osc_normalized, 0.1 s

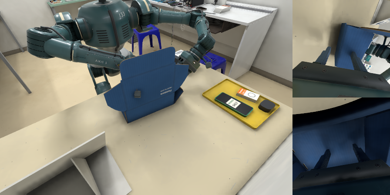R 466 -52 15, 0 0 -100, -4 -100 0, 71. L 469 162 80, -3 -73 -69, -2 -69 73, 64. Base. Camera 943 -224 518, -67 31 -68, 47 88 -7

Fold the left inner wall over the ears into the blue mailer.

[0.000, 0.000, 0.000, 0.000, 0.000, 0.000, -0.28, -0.002, -0.053, 0.003, 0.021, 0.001, -0.012, -0.35, 0.000, 0.000, 0.000]
